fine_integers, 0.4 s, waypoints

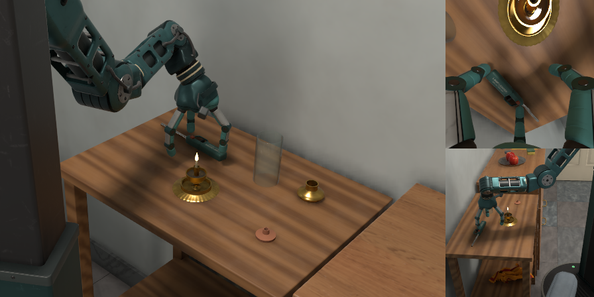R 525 -177 50, 0 0 -100, 20 98 0, 114, tips 0 -65 152, 56 32 152, -57 33 153. Base. Camera -752 -383 812, 85 10 -52, 14 -99 5
52490,-17657,5005,-3100,-31233,5,11351,0,-6515,15246,5590,3228,15229,-5669,3273,15272,0,0,0

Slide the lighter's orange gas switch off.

52930,-17936,3467,-3104,-31339,70,11319,0,-6536,15249,5538,3227,15290,-5701,3261,15274,20,0,2
